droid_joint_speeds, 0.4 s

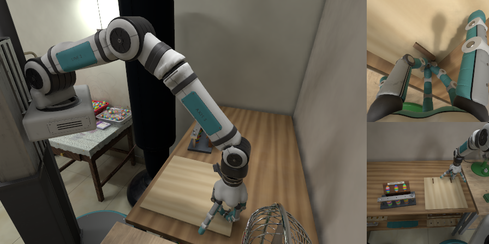R joints 46 63 75 0 42 14, 497 -457 29, 0 1 -100, 49 -87 0, 10, tips 0 -14 145, 104 -34 137, 8 12 146, -7 9 145, -105 -34 136. Torso joints 744. Camera 169 -811 612, 38 80 -46, 90 -43 1

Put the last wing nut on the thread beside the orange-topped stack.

[-0.26, -0.37, 0.39, -0.01, -0.03, 0.01, 1.00, 0.000, -0.008, 0.009, -0.004, 0.001, 0.002, 0.005, 0.005, 0.007, -0.006, 0.006, 0.008, 0.004, 0.001, 0.002, 0.000]
